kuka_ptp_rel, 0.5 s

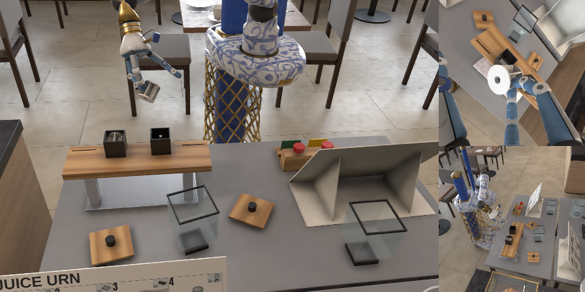R joints 53 46 -38 77 69 75 -22, 347 -533 327, 62 1 -79, 6 -100 4, 68, tips 0 -111 129, 6 4 146, -7 4 146. Torso joints 590. Base. Camera 1341 -729 891, -72 32 -62, 38 92 3

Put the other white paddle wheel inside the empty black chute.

PTP_REL {A1 -2.00, A2 -2.09, A3 3.52, A4 5.31, A5 1.70, A6 -8.34, A7 -25.19}
GRIP(66.8)
